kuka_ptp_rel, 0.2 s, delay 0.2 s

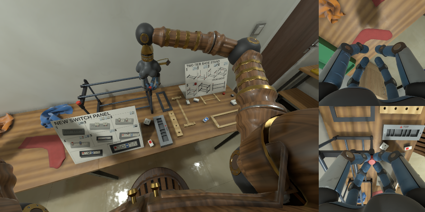R joints 35 96 -82 110 98 -96 -62, 614 -72 1087, 0 0 -100, -74 67 0, 17, tips 0 -18 178, 18 -1 178, 0 18 178, -18 0 178. L joints 38 101 86 50 -96 -100 1, 455 950 1149, 0 0 -100, 0 -100 0, 30, tips 0 25 179, 25 0 179, 0 -25 179, -25 0 179. Torso joints 294. Base. Head -13 51. Camera 111 -14 1532, 60 -14 -78, -23 -97 0

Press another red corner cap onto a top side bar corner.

R: PTP_REL {A1 -0.03, A2 -0.33, A3 -0.30, A4 0.10, A5 -0.41, A6 0.18, A7 0.06}
R: GRIP(2.0)
R: SET_index({index_x 0.1, index_y -2.0, index_z 0.3})
R: SET_middle({middle_x -0.3, middle_y 1.0, middle_z 0.1})
L: GRIP(29.9)
